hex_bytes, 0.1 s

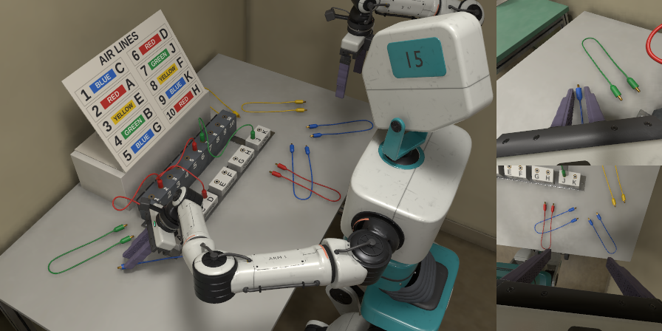R 302 869 1180, 0 100 0, 50 0 87, 128. L -314 1140 740, -66 73 -19, -27 0 96, 24. Base. Camera 1173, 1 72 69, 100 -1 0

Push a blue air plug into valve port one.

8008008008008008000007D77FF833800800800D9D800800800
